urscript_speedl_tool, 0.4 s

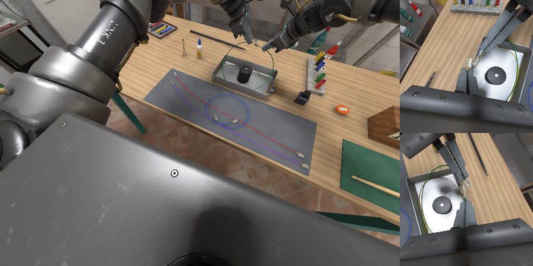R 282 343 585, -29 79 55, 61 -29 74, 2. L 222 343 639, 62 78 6, -26 28 -92, 3. Base. Camera 488, 0 89 45, 100 0 0

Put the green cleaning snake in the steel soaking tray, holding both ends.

speedl(in_tool([-0.098, -0.066, 0.133, 0.10, 0.08, 0.02]), a=5) # right
rq_move(255) # right
speedl(in_tool([-0.103, 0.066, 0.129, -0.10, 0.07, -0.01]), a=5) # left
rq_move(255) # left
set_base([0.000, 0.000, 0.000])
